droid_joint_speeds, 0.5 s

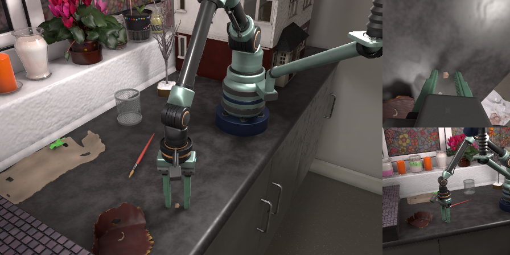R joints -50 42 100 37 157, 281 333 12, 0 1 -100, -95 30 0, 32. Camera 380 912 584, -19 -83 -53, -98 22 0

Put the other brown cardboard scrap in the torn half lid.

[0.00, 0.00, 0.00, 0.00, 0.00, 0.88]
